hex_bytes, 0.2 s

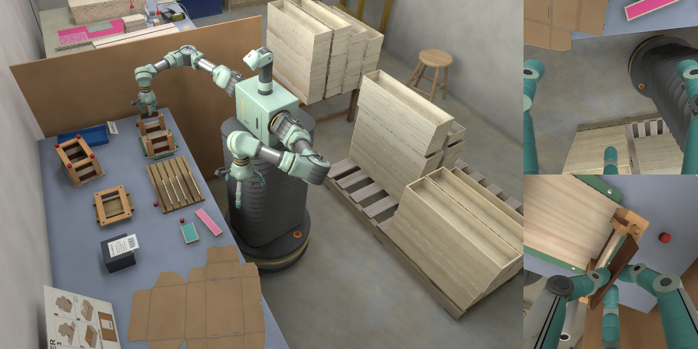R -614 1299 1739, -8 100 2, -40 -5 91, 11, tips 0 -9 146, 13 8 147, -14 8 147. L -72 1125 1020, 0 100 0, -76 0 65, 142, tips 0 82 147, 71 -41 147, -71 -41 147. Base. Camera 1444, 0 72 70, 100 0 0

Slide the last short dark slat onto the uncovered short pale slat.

7FC8038187F37B77FEFFF800800800800800800800800800800800800800800800000800800800800800800800800800800800800
